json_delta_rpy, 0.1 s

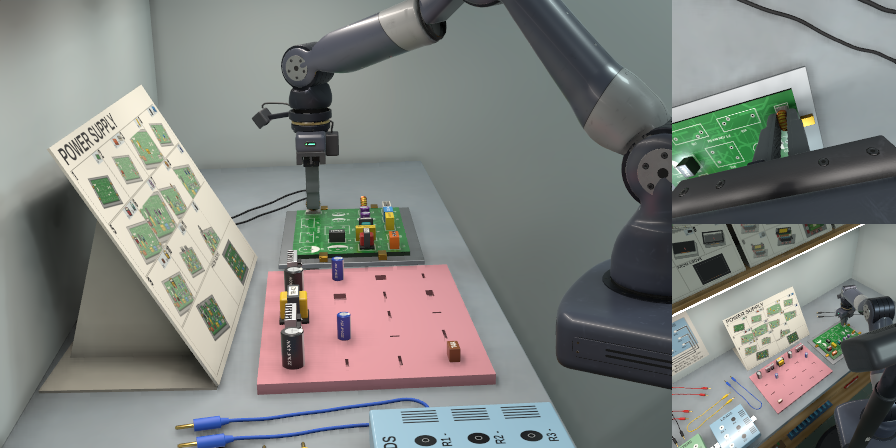R 627 20 38, 0 1 -100, 52 -85 0, 11. Camera -205 1293 453, 50 -81 -29, -85 -52 -3

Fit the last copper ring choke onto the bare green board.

{"arm": {"position": {"x": -0.3, "y": 0.4, "z": 0.0}, "grip": 0.19}}
